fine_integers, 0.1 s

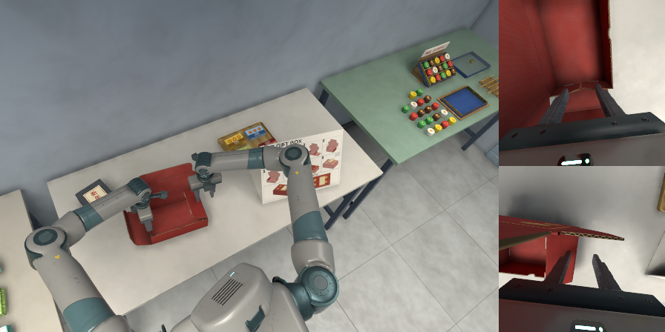R 648 -144 108, 0 -1 -100, -2 -100 1, 54. L 636 112 81, 0 0 -100, -100 2 0, 66. Base. Camera -24 122 1438, 47 -32 -83, -40 -91 12
64798,-14410,10769,31346,-243,56,5355,63597,11180,8127,-22020,22366,-45,6625,0,0,0

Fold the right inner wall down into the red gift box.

64846,-12340,8665,31402,-237,47,5385,63538,11218,7584,-22034,22380,-10,6632,-6,4,2
